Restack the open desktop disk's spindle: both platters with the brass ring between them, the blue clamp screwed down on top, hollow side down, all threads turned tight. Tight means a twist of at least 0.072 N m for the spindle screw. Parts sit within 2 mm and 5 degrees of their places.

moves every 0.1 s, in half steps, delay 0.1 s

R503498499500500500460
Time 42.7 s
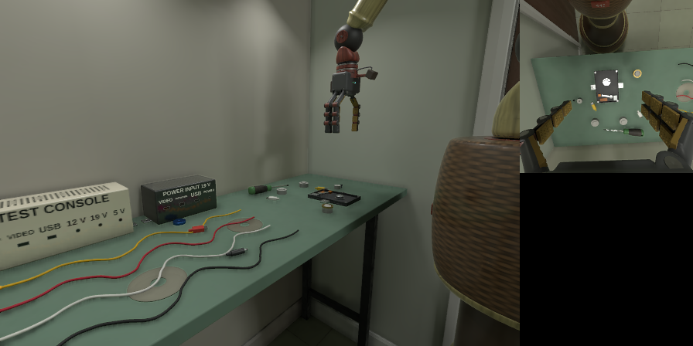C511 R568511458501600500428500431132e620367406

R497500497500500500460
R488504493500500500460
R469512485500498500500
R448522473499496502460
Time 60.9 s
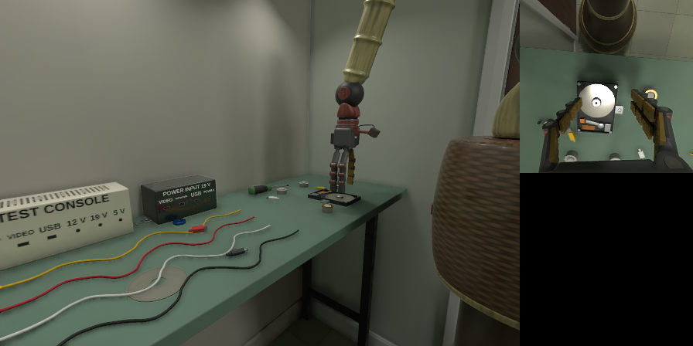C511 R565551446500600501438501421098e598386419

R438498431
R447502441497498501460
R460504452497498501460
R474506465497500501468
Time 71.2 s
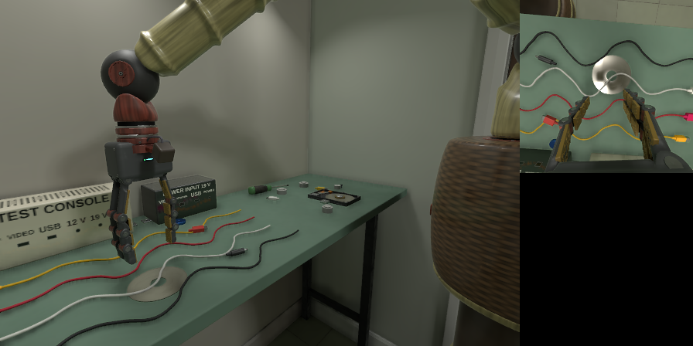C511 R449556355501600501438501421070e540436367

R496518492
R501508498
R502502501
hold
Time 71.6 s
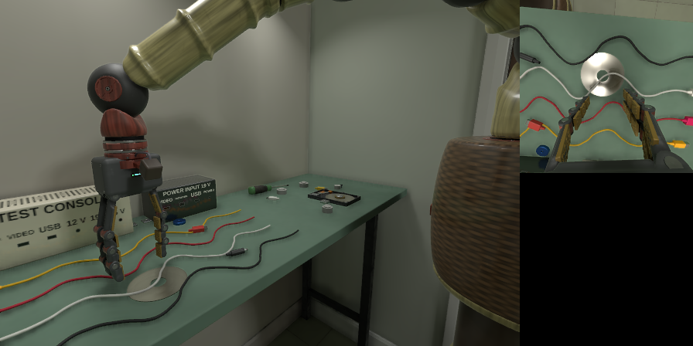C511 R447560354500600501438500421070e539439367

hold
hold
hold
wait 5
R504506501
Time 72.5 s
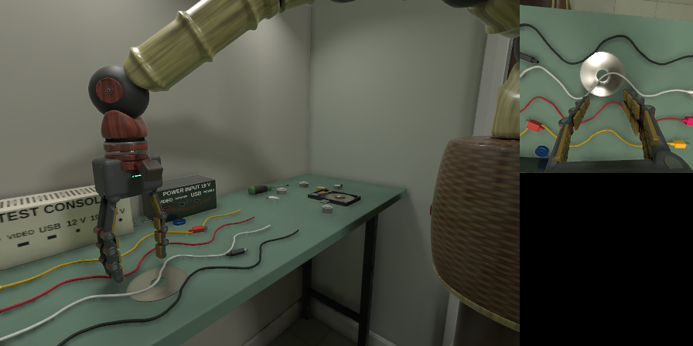C511 R447560354500600500438500421070e539439367

R505518504498500499500
R505520504
R502512501
R505506498
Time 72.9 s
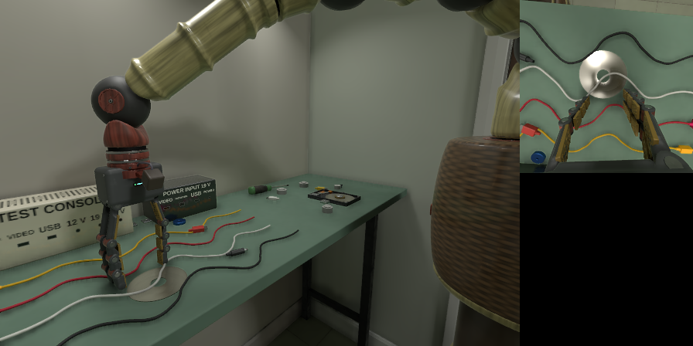C511 R447564354500600500438500422070e539442367

R510506495
R517504487
R526504480
R537504467
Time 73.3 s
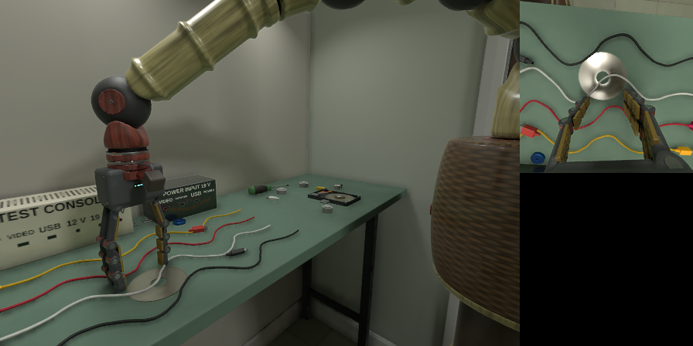C511 R449564352500600500438500421070e539441366

R548504456
R554504451
R554504451
R549504458
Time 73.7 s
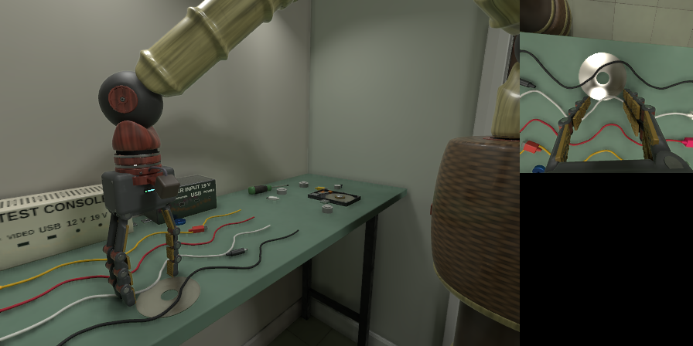C511 R458564343500600500438500421069e543434361

R543504462
R535504472
R529502479
R523502483
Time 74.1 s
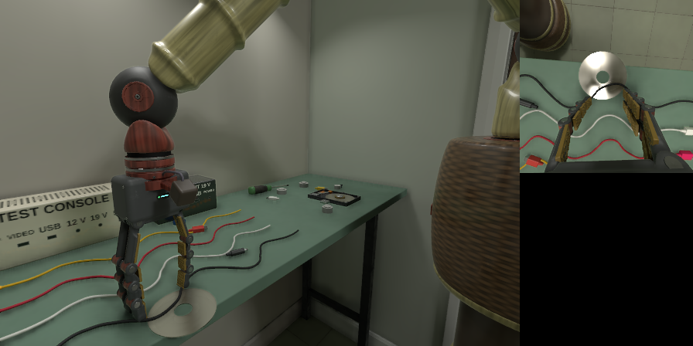C511 R464564337499600500438499422069e546430357

R517502487
R513502494
R511502498
hold
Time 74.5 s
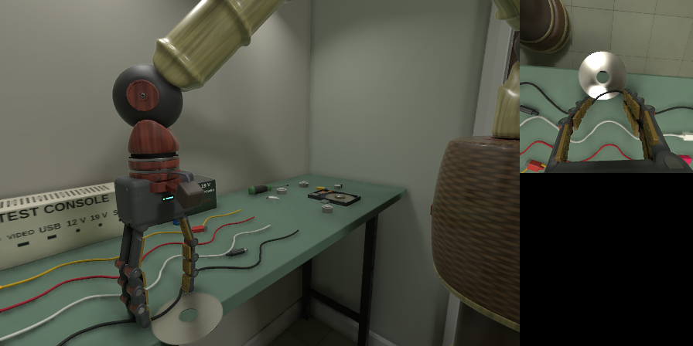C511 R466564335499600499438499422069e547429356

hold
hold
R510502497
R510500495
R507490498
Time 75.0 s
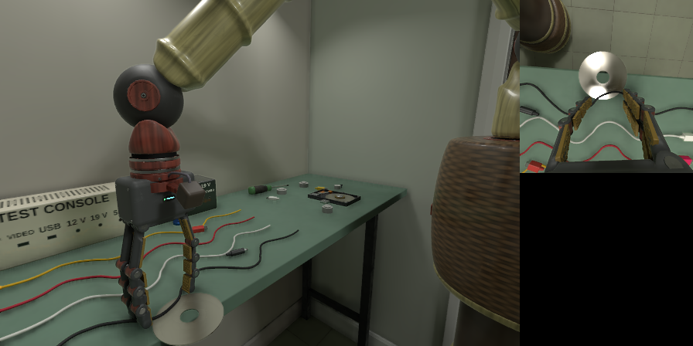C511 R466564335500600499438499422069e547429356

R506482502502500501532
R508482496
R519488488500500500500
R537494475
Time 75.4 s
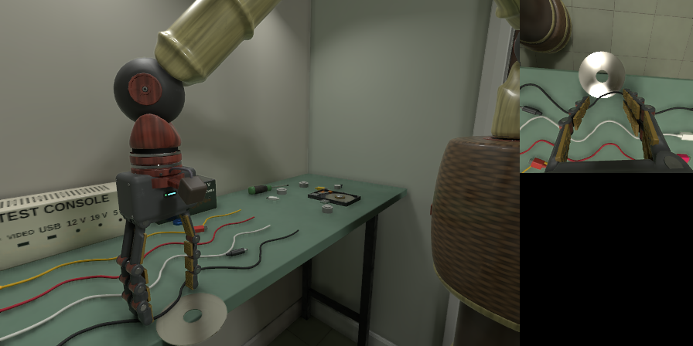C511 R467562334500600500438500422070e548426355

R548496466
R551496463
R546496466
R535496474
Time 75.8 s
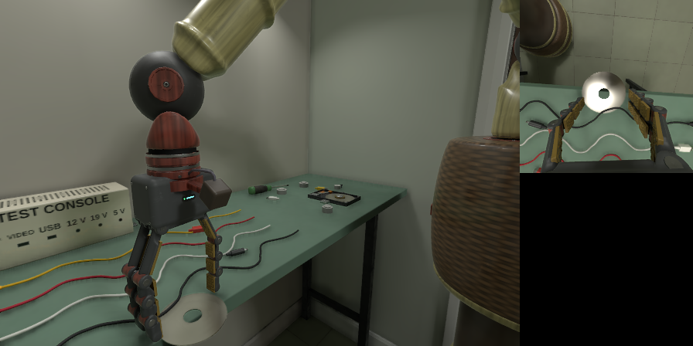C511 R477562327500600500438500422099e553421351

R525496484
R516496491
R511496493
R508496496500498500500
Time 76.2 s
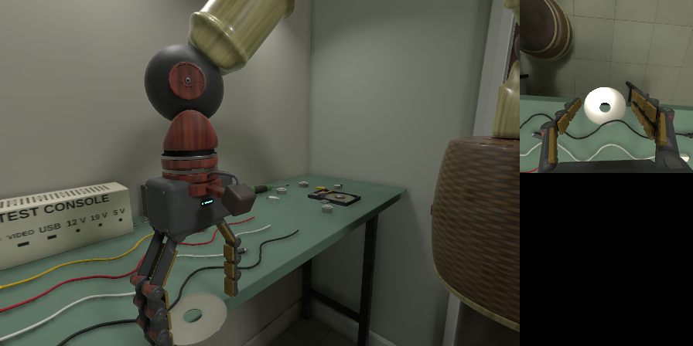C511 R481562324500600500438500422102e554420349

hold
hold
hold
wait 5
R503502503
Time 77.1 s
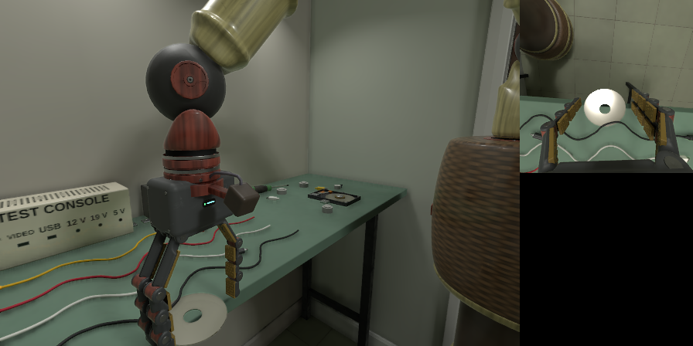C511 R482562323500600500439500421102e555420349

R505508504
R505514504
R504512501
R501508503
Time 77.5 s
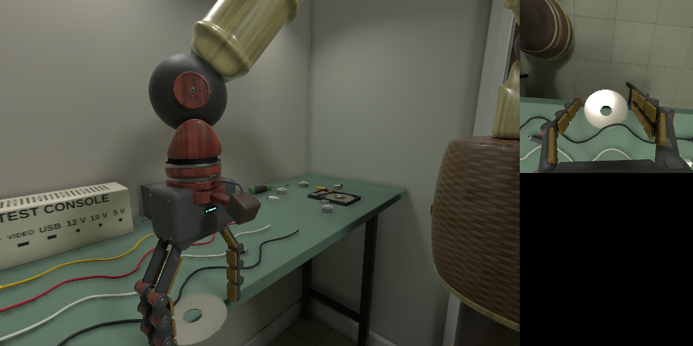C511 R482565324500600500439500421102e554422349

hold
R501498503
R501496503500500500485
hold
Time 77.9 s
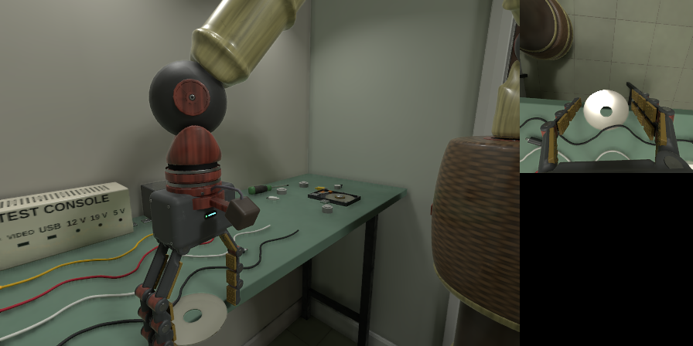C511 R482566325500600500439500421102e553422350

hold
hold
hold
hold
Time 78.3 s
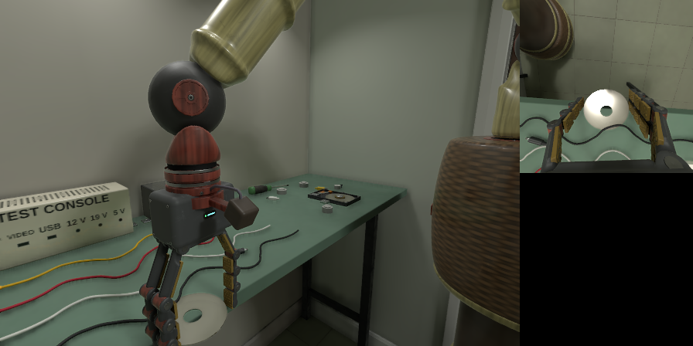C511 R481566325500600500439500421091e553422350

hold
R504496499500500500495
hold
hold
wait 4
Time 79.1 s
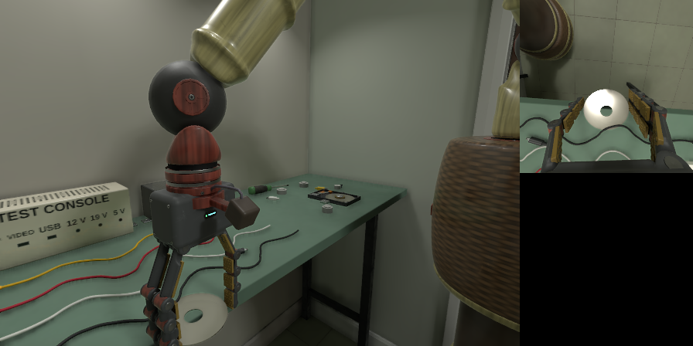C511 R482566325500600500439500421090e553422350

hold
hold
R502484501
R499470502
R489452513
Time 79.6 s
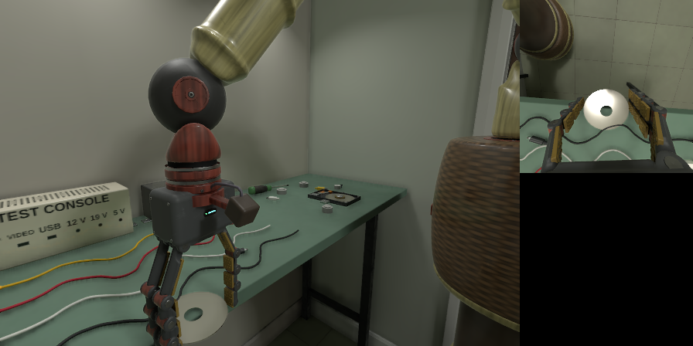C511 R481563325500600500439500421090e554421350

R484444528
R487446548
R500458566
R525470579
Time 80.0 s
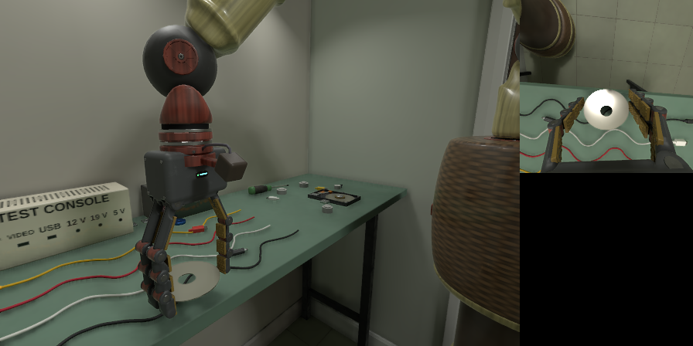C511 R478553334500600500439500421090e555414356

R550482586
R567490586
R573494586
R574496584
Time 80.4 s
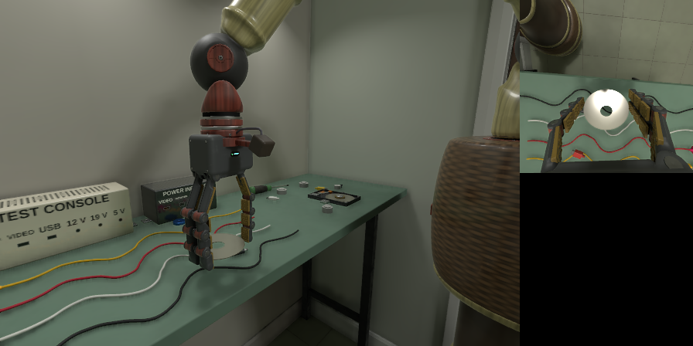C511 R491551353499600499439499421090e562404366

R574498584
R574498584
R574498584
R573496586
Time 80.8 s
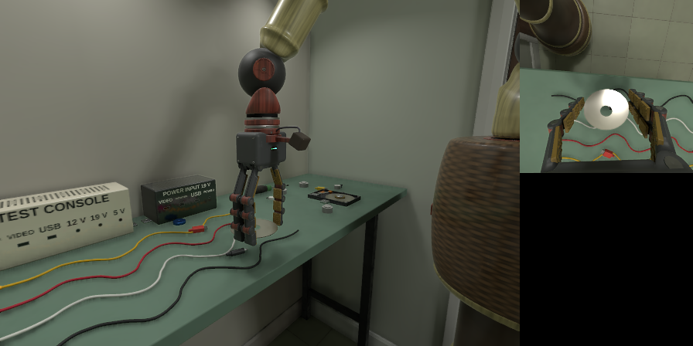C511 R506551371500600499439499421090e568397376

R575496587
R576496585
R574496584
R574496584
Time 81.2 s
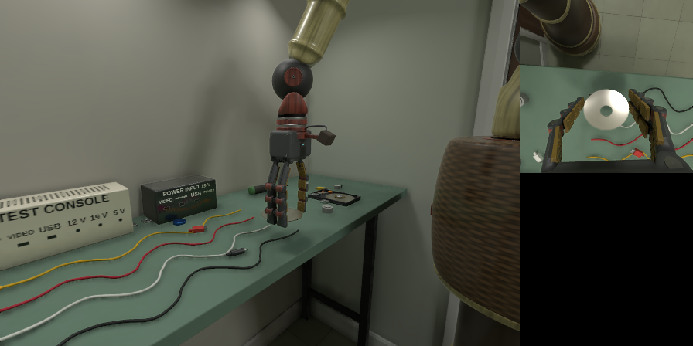C511 R521551390500600499439499421090e576392386

R574498584
R574498584
R573496586
R575496587
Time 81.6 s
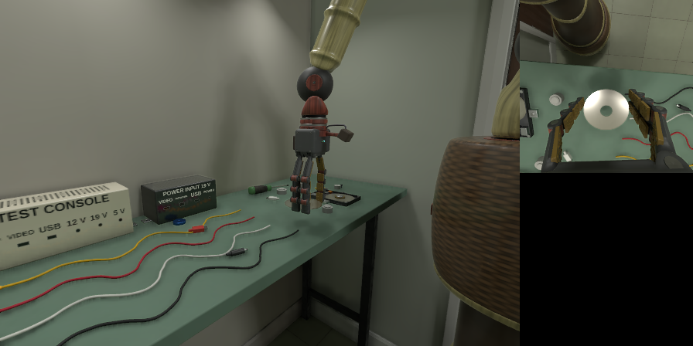C511 R536551408500600499439499421090e583388397

R573496586
R574498584
R573498586
R575498587
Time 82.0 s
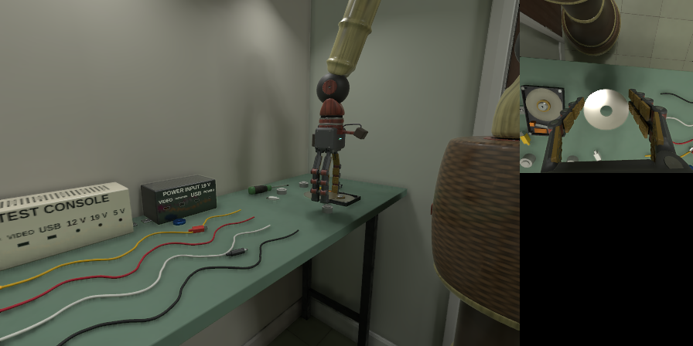C511 R551551426499600499439499421090e591386408

R575498587
R572500583
R567504579
R558512570
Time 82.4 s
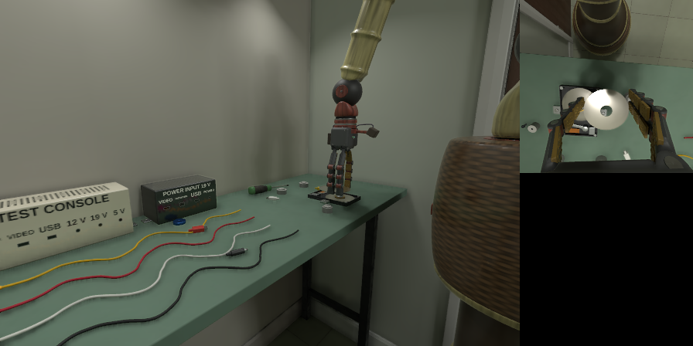C511 R566552444499600498439498421090e599386419

R548518556
R531522537
R518522521
R509516510503500499500
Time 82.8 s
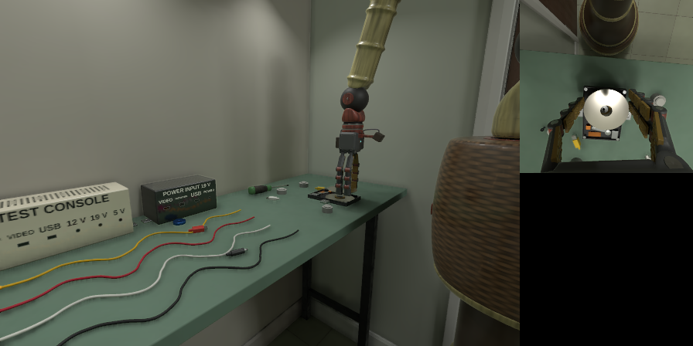C511 R574557453500600499439499421090e600390426

R503508503
hold
R502498501
hold
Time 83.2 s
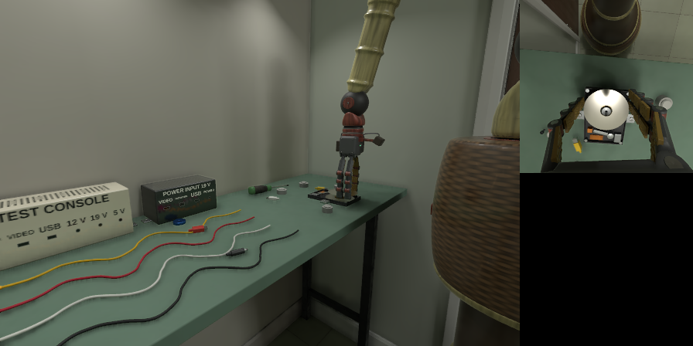C511 R574558453500600500439500421090e600391427

hold
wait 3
R501498498
hold
hold
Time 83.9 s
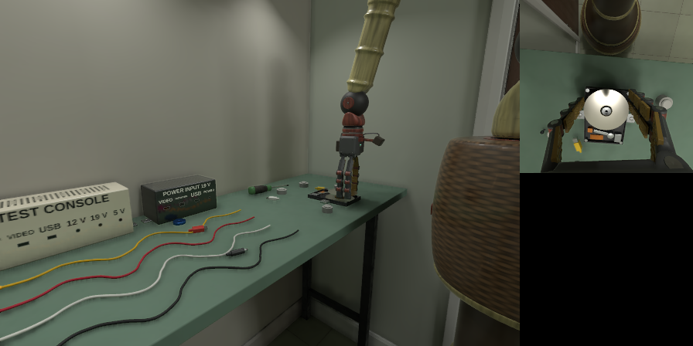C511 R573559453500600500439500421090e600391427

hold
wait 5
R499500504
R495504507
R495508509
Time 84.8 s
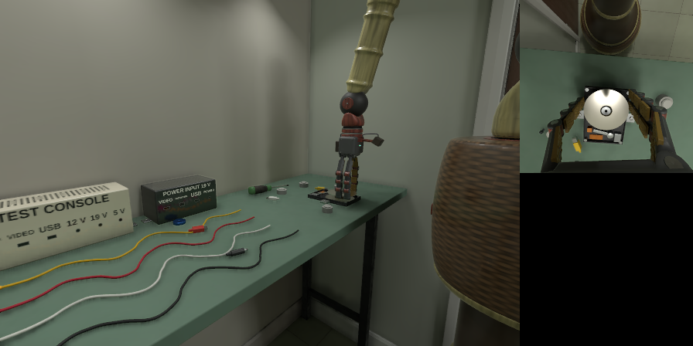C511 R573559454500600500439500421090e599392428

R498510506
R501508503
R502504501
hold
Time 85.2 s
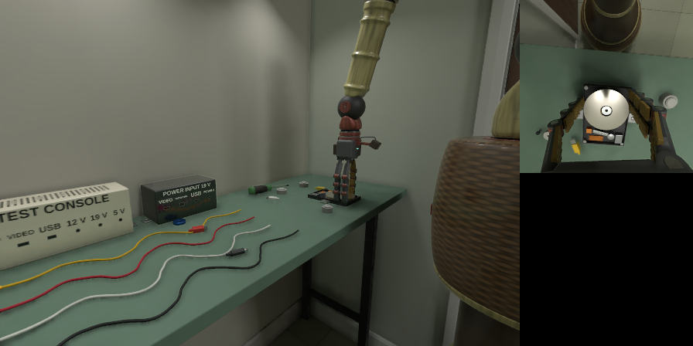C511 R572561455500600500438500421090e598394429

R503500499
hold
hold
R502498501
hold
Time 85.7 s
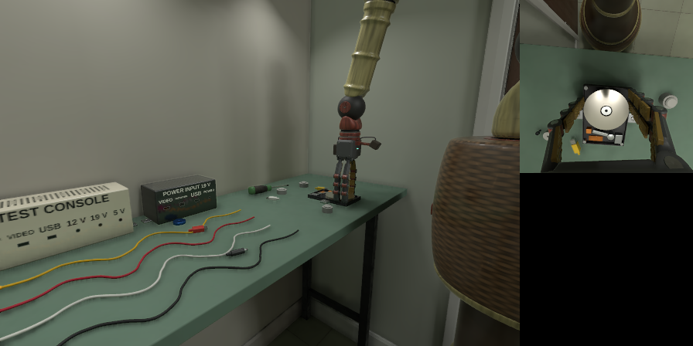C511 R572561455500600499439500421090e598394429

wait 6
R503498499500500500510
R503498499500500500508
hold
hold
